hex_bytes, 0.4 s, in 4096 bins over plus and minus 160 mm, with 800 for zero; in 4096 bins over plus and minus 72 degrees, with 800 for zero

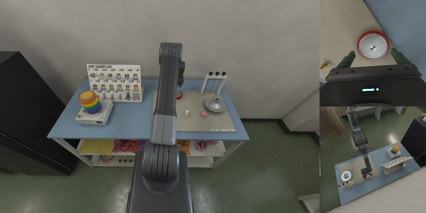R 143 738 818, -1 100 0, 57 0 82, 110. Base. Head 1 49. Camera 1571, 0 76 65, 100 0 0

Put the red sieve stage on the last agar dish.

8167FE7FE800800800000800800800800800
